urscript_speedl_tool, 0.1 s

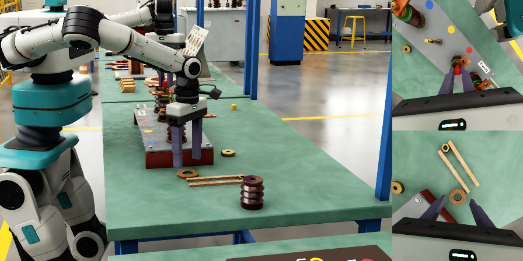R -22 483 1346, 0 100 0, -57 0 -82, 77. L -101 341 1716, 0 100 0, -91 0 41, 21. Base. Camera 532, 0 28 96, 100 0 0

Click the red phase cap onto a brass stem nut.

speedl(in_tool([0.000, 0.000, 0.000, 0.00, 0.00, 0.00]), a=5) # right
rq_move(101) # right
speedl(in_tool([0.002, 0.002, -0.027, 0.00, 0.00, 0.00]), a=5) # left
rq_move(255) # left
set_base([0.000, 0.000, 0.00])
